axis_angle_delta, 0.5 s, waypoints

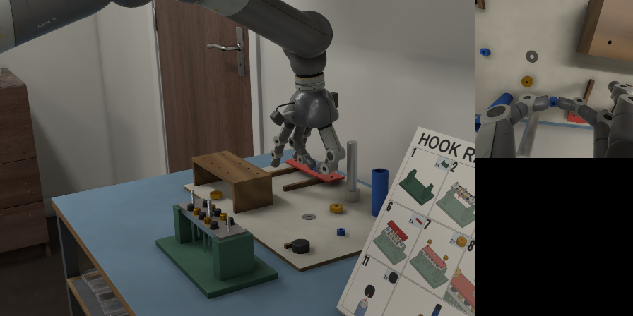R 796 -86 81, 8 0 -100, -2 100 0, 11, tips 0 -19 158, 30 106 170, 0 15 159, -30 105 171. Base. Camera -24 -1138 540, 49 82 -31, 85 -53 -5

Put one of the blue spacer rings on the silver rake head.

position: -17.4 -1.9 5.6; rotation: 0.08 0.05 -1.00 3.2; gripper: 0.0; thumb: 0.0 0.1 -0.2; index: 0.0 0.0 0.0; middle: 0.0 -0.2 -0.1; ring: 0.0 0.0 0.0
base: 0.0 0.0 0.0
